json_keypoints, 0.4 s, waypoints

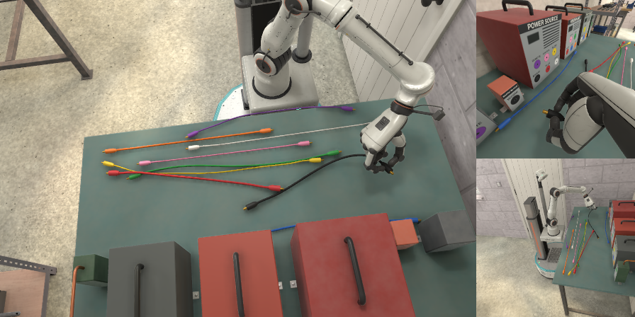R 591 281 915, 48 21 -85, 24 -97 -10, 4, tips 23 48 155, 25 83 157, 9 64 89, -14 61 80, -31 59 72. Base. Camera 963 -173 2021, -40 -1 -92, 13 99 -7
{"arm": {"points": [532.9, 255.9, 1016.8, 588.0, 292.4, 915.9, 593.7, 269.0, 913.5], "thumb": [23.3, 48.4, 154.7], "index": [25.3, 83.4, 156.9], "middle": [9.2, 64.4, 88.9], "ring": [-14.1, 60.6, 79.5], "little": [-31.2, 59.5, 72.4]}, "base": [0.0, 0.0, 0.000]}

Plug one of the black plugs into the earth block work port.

{"arm": {"points": [577.1, 278.3, 962.6, 640.2, 288.7, 860.6, 640.2, 268.7, 860.5], "thumb": [25.4, 60.6, 149.3], "index": [27.5, 72.0, 151.2], "middle": [9.2, 64.4, 88.8], "ring": [-14.3, 60.9, 79.0], "little": [-30.3, 58.8, 72.1]}, "base": [0.0, 0.1, 0.000]}
